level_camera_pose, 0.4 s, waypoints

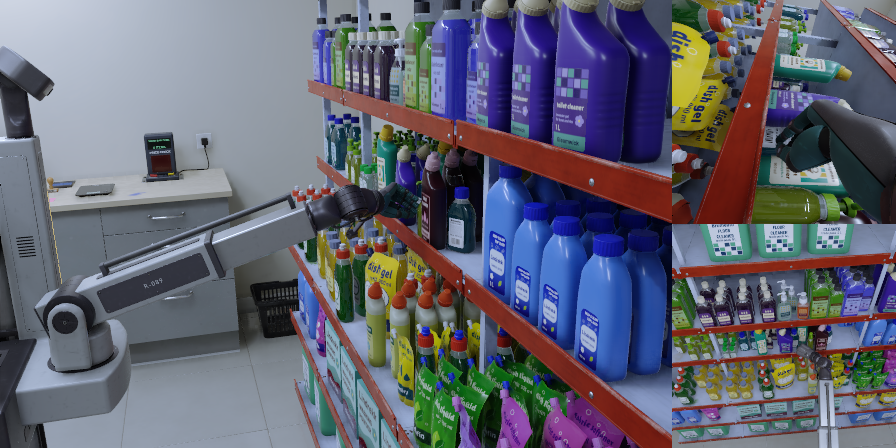R 178 458 1691, 86 47 20, -6 -30 95, 0, tips 16 49 119, 21 62 123, 4 49 122, -12 51 119, -28 53 107. Base. Camera 832, -1 27 96, 100 4 0
R545614673586547520494470595000t500500500i500500500m500500500r500500500l500500500 B500500500

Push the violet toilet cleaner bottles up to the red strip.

R541611674587545520493473596000t498498501m500500501r500500501
